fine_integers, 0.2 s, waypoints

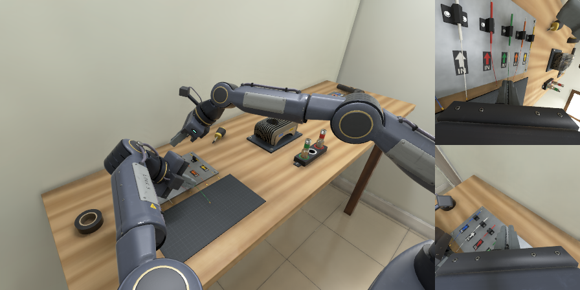R 762 126 97, 50 50 -71, 70 -71 0, 4. L 635 158 31, 0 -69 -72, 0 -72 69, 1. Camera 209 420 499, 63 -54 -56, -64 -77 1
76224,12580,9678,-24627,-10151,-10172,445,63534,15764,3103,23734,-1,-9,75

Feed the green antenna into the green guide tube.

76233,12568,9679,-24622,-10149,-10178,723,63494,15798,3112,23861,47,12,400
